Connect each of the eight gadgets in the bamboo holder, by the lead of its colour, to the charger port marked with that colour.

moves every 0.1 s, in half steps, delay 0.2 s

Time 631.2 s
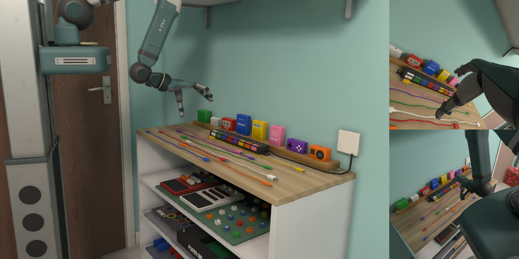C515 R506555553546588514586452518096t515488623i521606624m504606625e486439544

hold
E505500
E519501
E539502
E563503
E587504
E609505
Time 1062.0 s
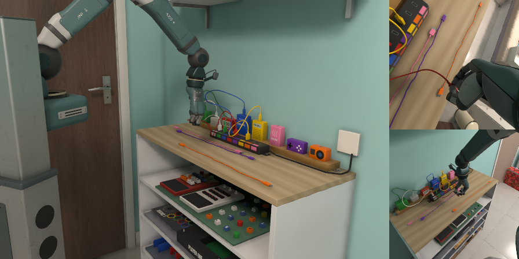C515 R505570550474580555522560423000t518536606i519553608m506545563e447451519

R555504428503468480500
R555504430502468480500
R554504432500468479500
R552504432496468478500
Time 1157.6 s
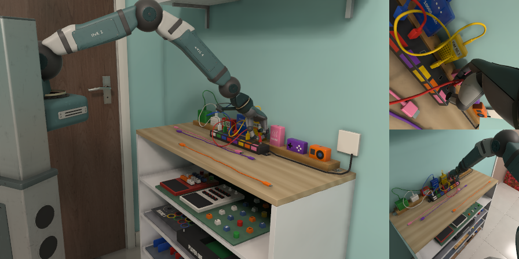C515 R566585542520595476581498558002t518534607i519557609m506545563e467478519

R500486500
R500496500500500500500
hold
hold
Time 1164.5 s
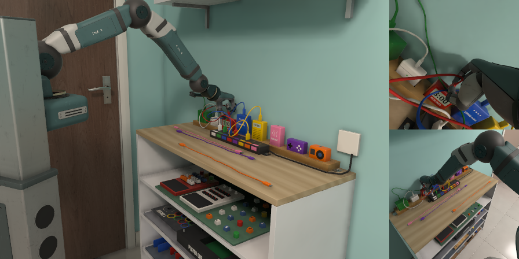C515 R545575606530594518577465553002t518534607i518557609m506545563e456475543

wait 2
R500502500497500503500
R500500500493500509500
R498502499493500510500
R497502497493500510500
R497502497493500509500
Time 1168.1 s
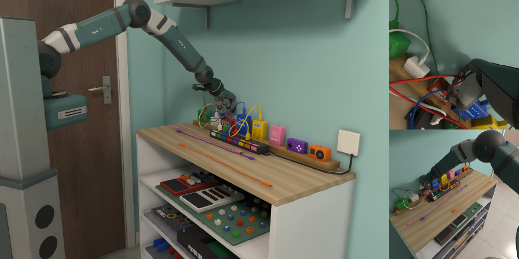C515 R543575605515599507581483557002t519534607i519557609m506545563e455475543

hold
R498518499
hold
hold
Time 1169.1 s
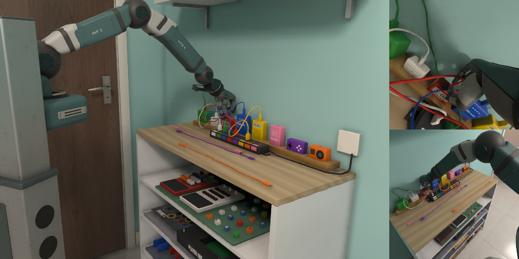C515 R543575605516599507581483557002t519534607i519557609m506545563e456476543

hold
hold
hold
R496518499
hold
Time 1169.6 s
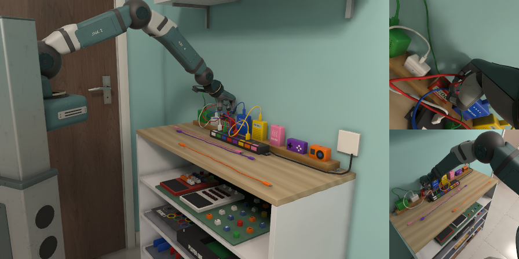C515 R543577605515599507581483557001t517535606i519557609m506545563e456476543

hold
hold
hold
hold
hold
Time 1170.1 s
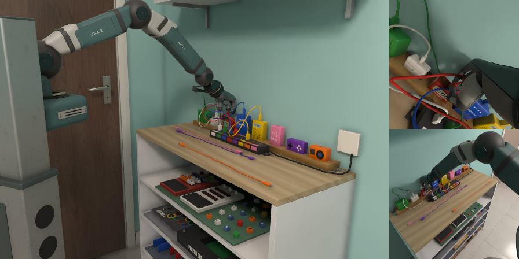C515 R543577605515599507581483557001t517535606i519557609m506545563e456476543

hold
hold
hold
hold
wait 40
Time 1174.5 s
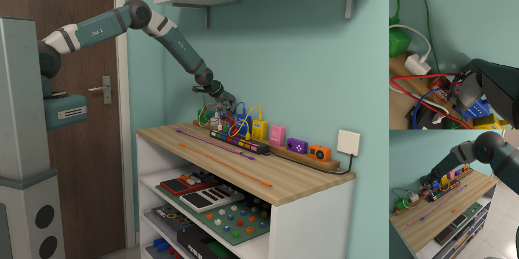C515 R543577605515599507581483557001t517535606i518558609m506545563e456476543

hold
hold
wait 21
R498510499t504526482i506474479
R498506499t503523485i505476483
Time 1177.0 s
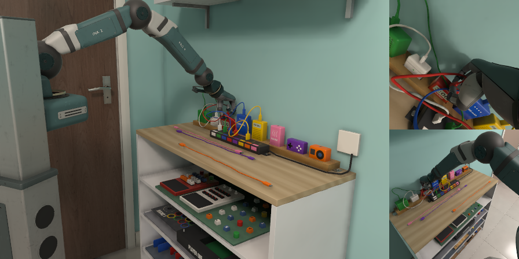C515 R543577605515599507581483557001t517535606i518558609m506545563e456476543

R500502500t504521487i505478485
R501498498t503520488i504480486
R501494498t503519489i504481487
R501492498t503518489
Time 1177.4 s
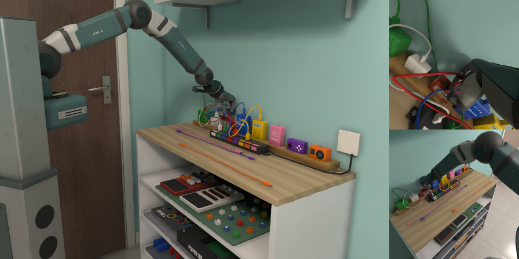C515 R543577605515599507581484557001t517535607i518557609m506545563e456476543

R501490498t503517490i504482488
R501490498
R498490499
R498492499t502517491i504483489
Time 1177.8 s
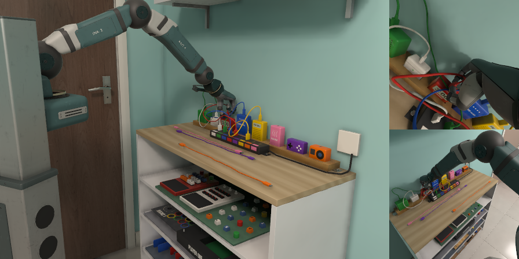C515 R543576604515599507581484557001t517535607i518557609m506545563e455475543

R501492498t502516491
R501492498
hold
hold
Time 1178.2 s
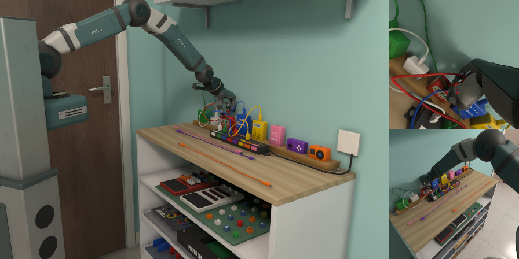C515 R543574604515599506581484557001t517535607i518557609m506545563e455474542

hold
R500498500
hold
hold
hold
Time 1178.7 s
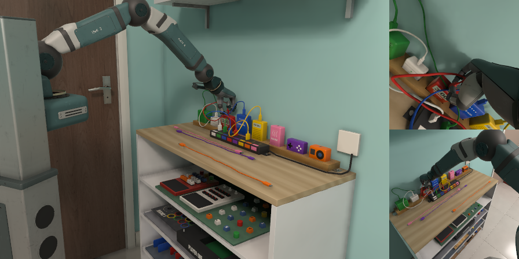C515 R543573604515599506581484557001t517535607i518557609m506545563e455473542

hold
hold
hold
hold
hold
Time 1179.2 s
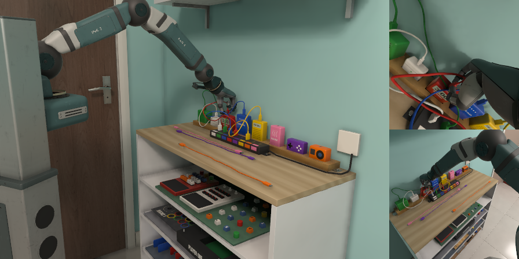C515 R543573604515599506581484557001t517535607i518557609m506545563e455473542

hold
hold
hold
hold
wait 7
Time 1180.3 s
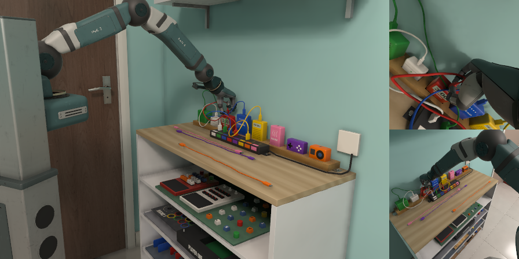C515 R543573604515599506581484557001t517535607i518557609m506545563e455473542

hold
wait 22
R500504500
R499506502499500502500t503523485i505478483
R499508502t504527480i506474478
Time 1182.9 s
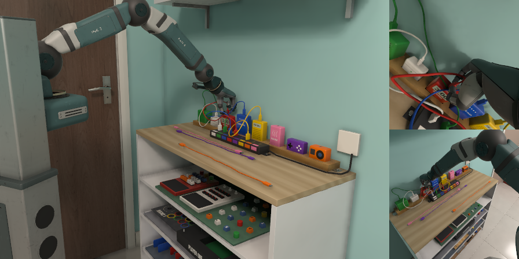C515 R543573604515599506581484557001t517535607i518557609m506545563e455474542

R499508502499500502500t504528480
R499506502i506473478
R499506502
R498504501
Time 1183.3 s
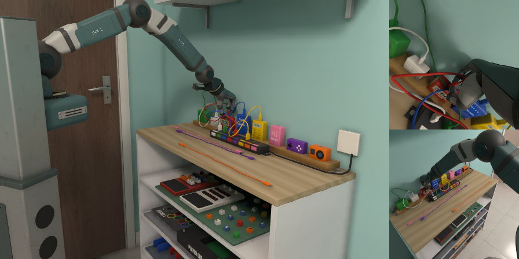C515 R543575604513599506581486557001t517535607i519557609m506545563e456475543

R498504499
R498504499
R498506499
hold
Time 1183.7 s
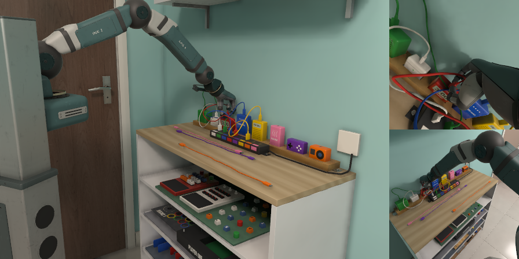C515 R543576604514599506581485557001t517536607i519557610m506545563e456476543

hold
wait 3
R500504500502502501500t504525482i505475480
Rt504521486i505478484m500500499
R498504501502502501500t503518489i504481487
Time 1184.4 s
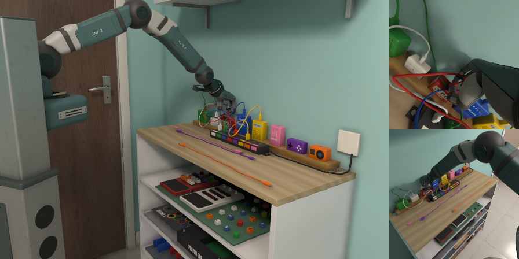C515 R543576605514599506581485557001t517536607i519558610m506545563e456476543

R498504501502502501500t502514492i503485490
R498504501501502502500t502512493i503486492
Rt502511494i502487493
Rt502510495i502488494m500500501
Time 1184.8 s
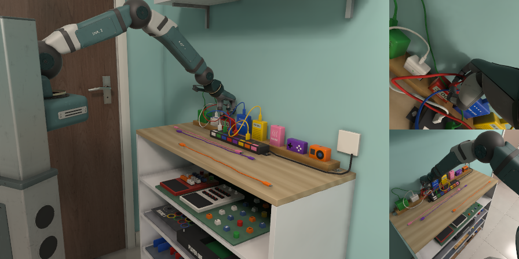C515 R543577605513599508582484555001t516535607i518557610m506545562e456476543

Rt502509495i502489494
hold
Rt502509496i502490494
Rt502508496
hold
Rt502511495i503488493
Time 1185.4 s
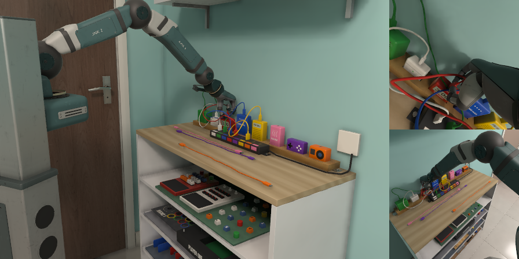C515 R543577605513599508582485555001t517535607i518557610m506545563e456476543

Rt503519489i504481487m500499502
Rt504527481i505474479
Rt504528480i502473477m500500501
Ri505473477m500500499
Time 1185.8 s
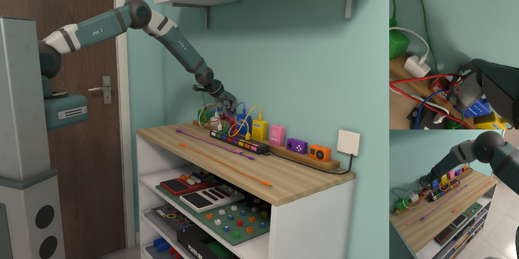C515 R543577605513599508582485555001t517535607i521557610m506545564e456476543

hold
R500504500m500500499
R501506498
R499508498
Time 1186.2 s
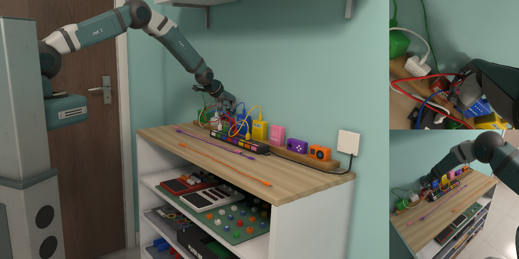C515 R543577605513599508582485555000t516536607i518558610m506545563e456476543

hold
R499510498500500500500
hold
R499512498
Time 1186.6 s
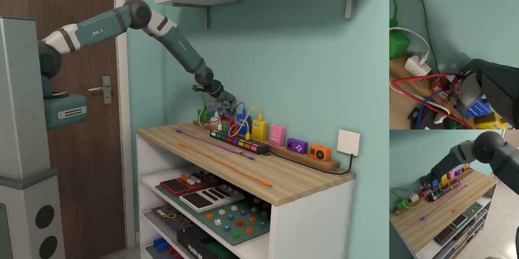C515 R543577605513599508582485555001t516536607i518558610m506545563e456476543

hold
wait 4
R501506498
R500498500
hold
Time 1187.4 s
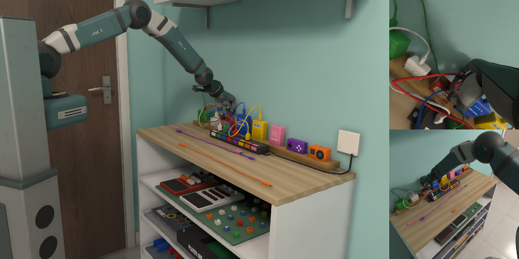C515 R543577605513599508582484555001t516536607i518558610m506545563e456476543

hold
hold
hold
R499498498t505525482i506475479m500500501
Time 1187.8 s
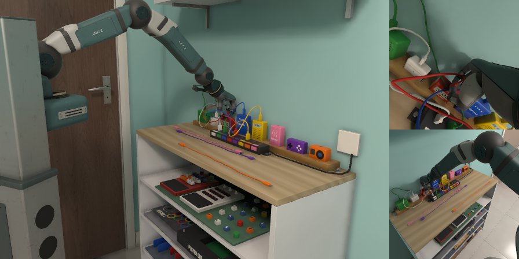C515 R543577605513599508582485555001t516536607i518558610m506545563e456476543

Rt503514491i503486489m500499505
Rt501501498i500499496m500499509
Rt501497500i499504498m500501507
R498498499m500500503
Rt501496500i500503499m500500502
Ri500502499m500500502
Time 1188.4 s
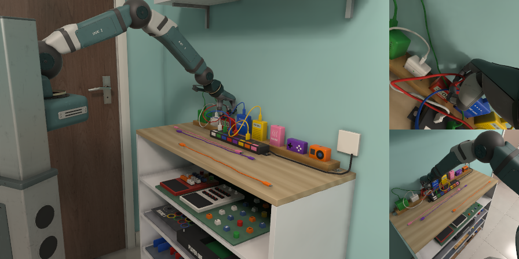C515 R543577605513599508582485555004t517534607i518561608m506544571e456475543

Rt500499500
Rm500500502
Rt500501500
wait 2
Ri500502501
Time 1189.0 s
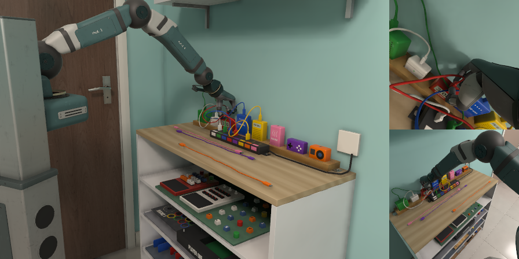C515 R542577605513599508582485555005t518533606i518562608m506544574e456475543

hold
hold
hold
Ri499501500
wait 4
R502494501499500502500
R500488500499500504500
R500486500
R500486500499500504500i500500501
R500486500
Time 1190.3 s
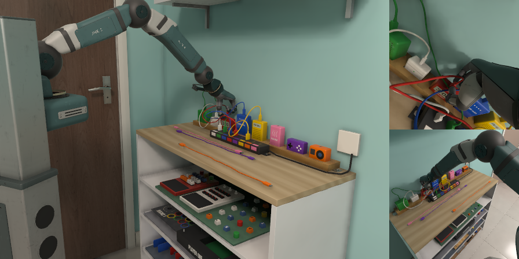C515 R542575605512599508583486555005t518533606i518562608m506544574e455474543

R500486500
R500492500500500500500
Ri500500499
hold
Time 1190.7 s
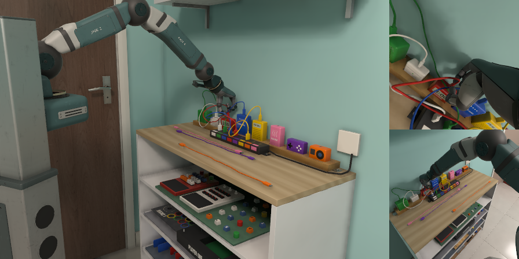C515 R542572605511599507583487554005t518533606i518562609m506544574e455473542

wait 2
Rt500504500i501495500
hold
Rt500504500
Ri500495500
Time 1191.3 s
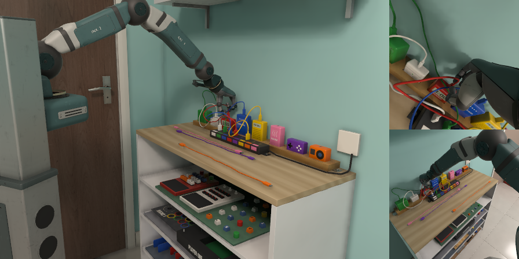C515 R542572605511599507583487554001t518535606i519558608m506544574e455473542

Ri500495500
Rt500497500i500499500
Rt500501499i500497499
Rt500505497i501495497m500500497
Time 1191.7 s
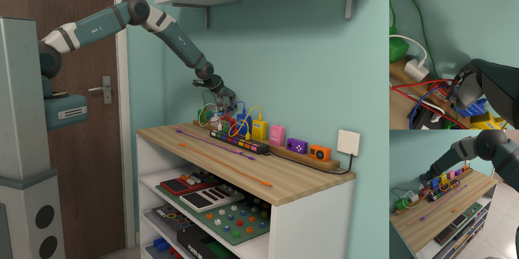C515 R542572605511599507583487554000t518535607i519555608m506544574e455473542

Rt501508496i502493496
Rm500500497
R502500501i501493496m500500497
Rm500500497
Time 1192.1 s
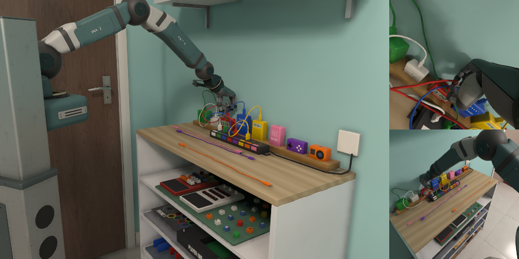C515 R542572605511599507583487554000t518536606i520554608m507544571e455473542

Rm500500497
R502500501m500500497
Rm500500497
Rt500506497i501494497m500500497
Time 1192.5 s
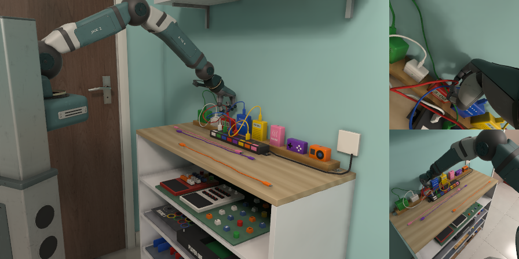C515 R542572605511599507583487554000t518536606i519554608m507544568e455473542

Rt500504498i501496498m500500497
Rt500503499m500501498
hold
Rm500500501
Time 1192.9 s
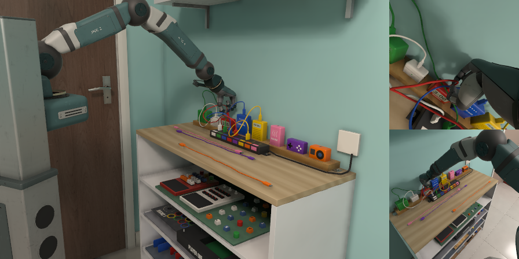C515 R543572605511599507583487554000t518536606i519554608m507544564e455473542

hold
Rt500504498m500500501
Rt501505497i501495497m500501499
Rt501506497i501494497
hold
Rm500500499
hold
Rt501510495i502490494
R498504499t502515492i503486491
R498506499
R498508499t502516491i503485490
R500510500t502517490i504484489
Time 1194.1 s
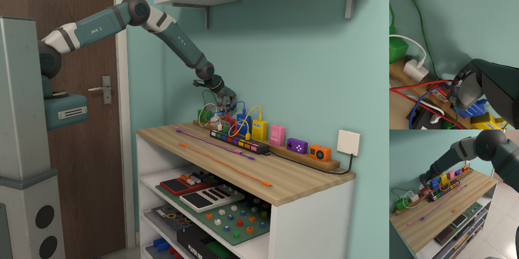C515 R542572605511599507583487554000t518537606i519554608m507545563e455473542

R498512499
R498514499
R498516499
hold
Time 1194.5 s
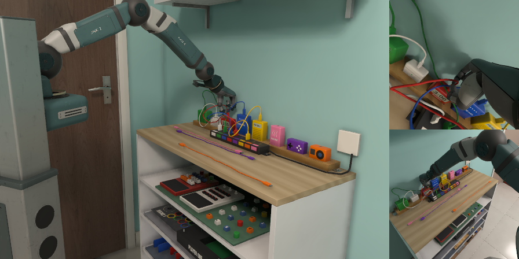C515 R542572605511599508583486554000t518537606i519554608m507545563e455473543

R499516498
hold
hold
hold
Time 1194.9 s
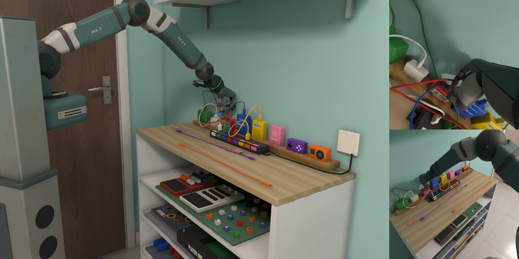C515 R543573605512599508583486554000t518537606i519554607m507545563e455474543

hold
R497518497t503523484i505478483
R497520497t504525482i506477481
R496522499
R496524499i506476481
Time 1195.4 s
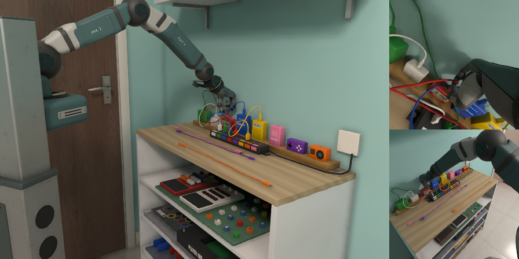C515 R542573605512599508583486554000t518538605i519554607m507545563e455474543

R497528497
R497530497
hold
hold
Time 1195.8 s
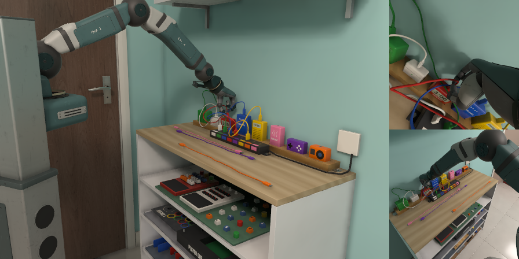C515 R542573605512599508583485554000t518538605i519554607m507545563e455474543

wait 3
R497532497
R495534496
R495538496
R495540496
R495542496
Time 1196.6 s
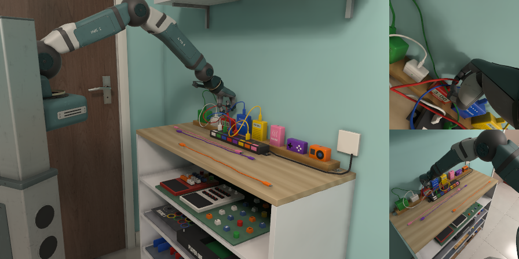C515 R542573605512599509583485554000t518538605i519554607m507545563e455474543

R495542496
R495544496
R495546496
hold
R495546496
hold
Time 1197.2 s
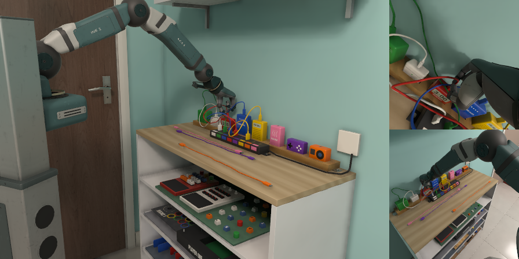C515 R542573605513599509583484554000t518539604i519555607m507545563e455474543

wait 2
R495538496
R497530497
R499522498
R498514499
R500506500
R500500500
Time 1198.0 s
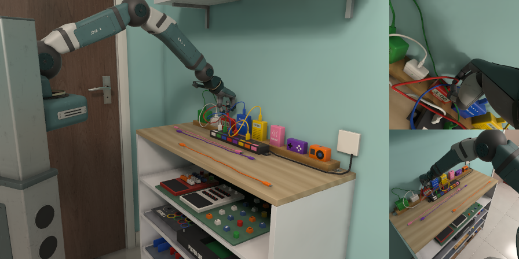C515 R542573605512599508583486554000t518539605i519555607m507545563e455474543

hold
Rt504525481i506475479
Rt504524483i506477481
Rt504526481i506475479
R500502500
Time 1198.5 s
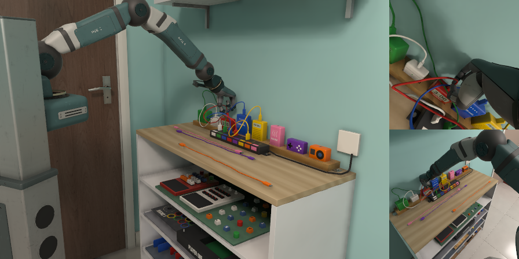C515 R542573605511599507583487554000t518538606i519554608m507545563e455473543

Rt504526480
Rt504525480
R499502498t503519487i505481485m500499502
R497502497t501505495i502495494m500499506
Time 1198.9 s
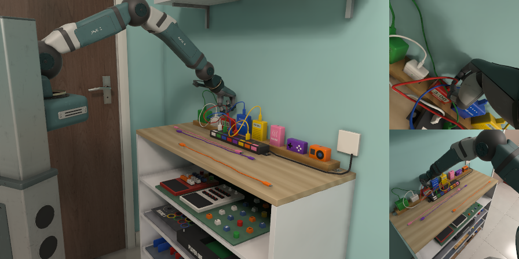C515 R543573605511599507583487554000t518539606i519554609m507545563e455473543

Rt500495500i500506499m500499510
Rt499493501i499508499
Rt499493501i499508500m499500506
Ri499504500
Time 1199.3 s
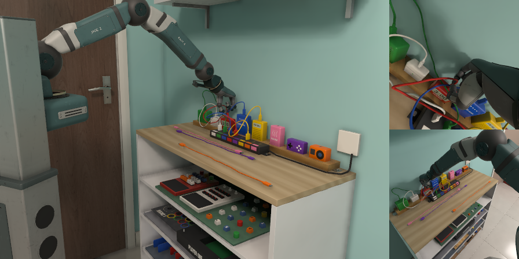C515 R542573605511599507583487554000t518536606i519558607m507544572e455473542

Rt500499500i499501500m500500501
hold
Rt500501500
R502492501
R502484501
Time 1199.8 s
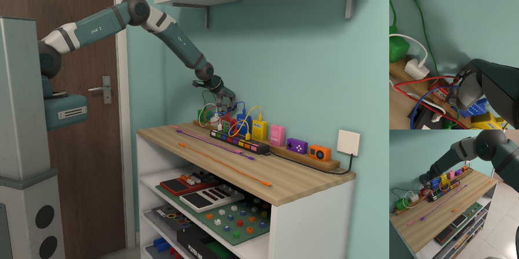C515 R542573605511599507583487554006t518532607i518562608m506544574e455473542

R503478497
R505476491
R508478486498502499500
R510478480i500500501
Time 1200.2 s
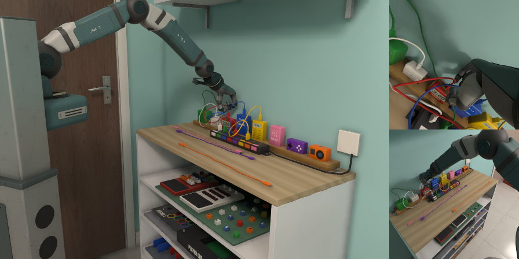C515 R543569604511599507583487554005t518532606i518561608m507544574e454471541

R508474477498502499500
R505472474
R499468473498500499500
R497468474498500499500i500500499
